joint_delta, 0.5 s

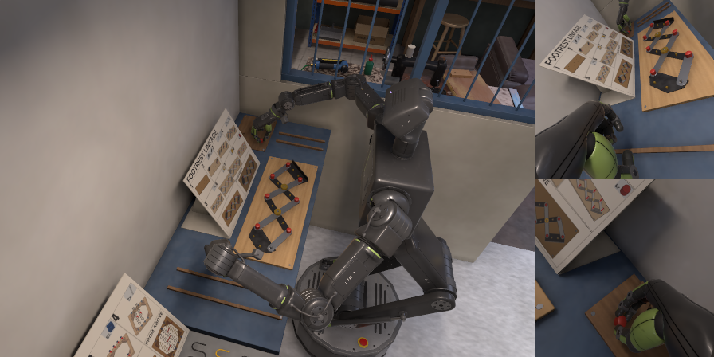R joints 79 70 -93 88 85 -39 2, 538 -390 831, 0 0 -100, 95 30 0, 10, tips 15 34 124, 24 58 125, 6 59 125, -10 40 61, -21 39 55. L joints 43 47 -11 85 -97 100 129, 490 338 920, 0 0 -100, -38 93 0, 18, tips 17 -24 106, 17 -70 108, 6 -43 74, -10 -40 66, -21 -39 60. Torso joints 367. Base. Camera 270 936 1950, 12 -69 -71, -98 -21 4

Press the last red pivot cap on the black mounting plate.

R598508488639420403666490t501512496i498493498m500495498r500500497l500501497 L504500500500501503502501t500501500i500499500m500500500r500500500l500500500 T497 B500500500
